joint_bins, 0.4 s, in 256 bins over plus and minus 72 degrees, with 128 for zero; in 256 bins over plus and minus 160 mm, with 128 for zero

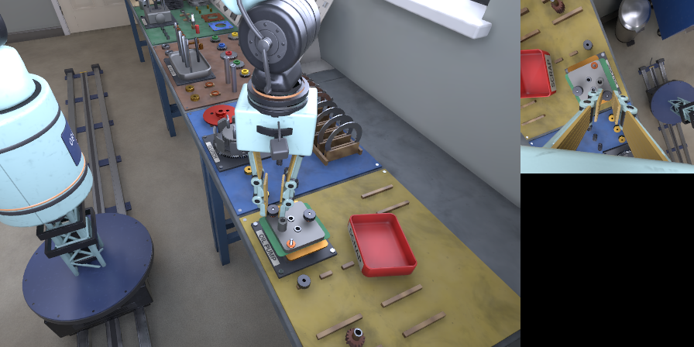R joints 48 40 106 0 34 73, 541 -556 86, 0 0 -100, -86 51 0, 23. Torso joints 152. Camera 344 -944 584, 29 66 -69, 92 -40 0

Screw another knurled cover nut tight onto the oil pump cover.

128 128 128 127 128 161 49 128
